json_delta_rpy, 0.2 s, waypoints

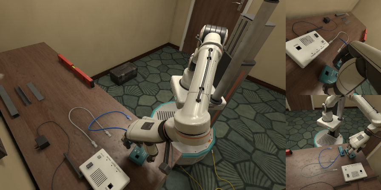R 452 555 840, 0 1 -100, 84 -54 0, 50, tips 22 17 177, 22 116 178, 9 61 105, -14 57 94, -31 55 85. Camera 480 824 1402, -7 -73 -68, -100 3 7

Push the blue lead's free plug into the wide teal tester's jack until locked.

{"arm": {"position": {"x": 0.8, "y": 3.2, "z": -16.0}, "rotation": {"roll": 0.1, "pitch": 0.0, "yaw": 0.0}, "thumb": {"thumb_x": -0.1, "thumb_y": -0.5, "thumb_z": 0.0}, "index": {"index_x": -0.7, "index_y": 0.0, "index_z": 0.0}, "middle": {"middle_x": 0.0, "middle_y": 0.0, "middle_z": 0.1}, "ring": {"ring_x": -0.1, "ring_y": 0.0, "ring_z": 0.1}, "little": {"little_x": 0.8, "little_y": -0.1, "little_z": -0.8}}}
